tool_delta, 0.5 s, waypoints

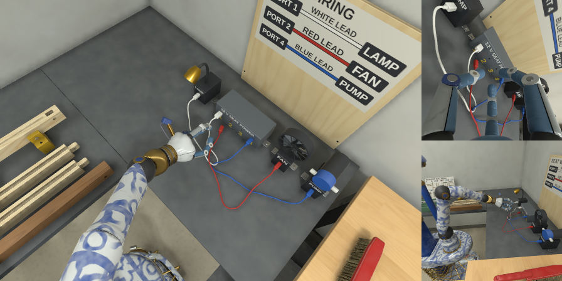R 16 720 382, 67 37 64, 73 -45 -51, 30, tips 0 -23 146, 20 12 146, -19 12 147. Base. Camera 826, 4 90 44, 100 -4 0

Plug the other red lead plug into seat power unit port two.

R460501562558505470501t500499500i501500501m500501500 B500500500
